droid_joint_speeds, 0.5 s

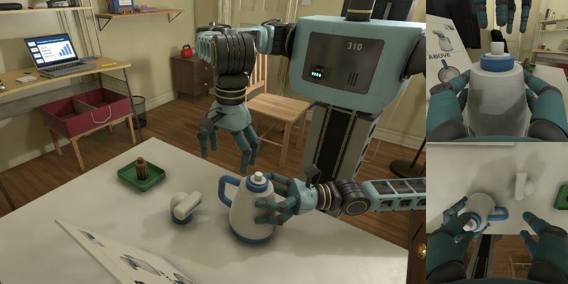R joints 92 15 -84 72 -90 97 -43, 530 -38 203, 0 0 -100, 17 -98 0, 83, tips 18 -50 131, 19 50 131, -19 50 131, -19 -50 131. L joints 6 38 -44 108 -146 -5 -94, 492 28 101, 71 -71 0, -71 -71 0, 69, tips 18 42 131, 19 -43 131, -19 -56 131, -19 56 131. Torso joints 648. Base. Camera 882 264 522, -61 -60 -52, -71 71 1

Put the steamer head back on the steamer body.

[-0.18, -0.01, -0.10, -0.50, -0.12, -0.23, -0.43, 0.25, 0.000, 0.000, 0.000, 0.000, 0.000, 0.000, 0.000, 0.000, 0.000, 0.000, 0.000, 0.000, 0.00, 0.00, 0.00, 0.00, 0.00, 0.00, 0.00, 0.51, 0.000, 0.000, 0.000, 0.000, 0.000, 0.000, 0.000, 0.000, 0.000, 0.000, 0.000, 0.000, 0.000, 0.000, 0.000, 0.000]
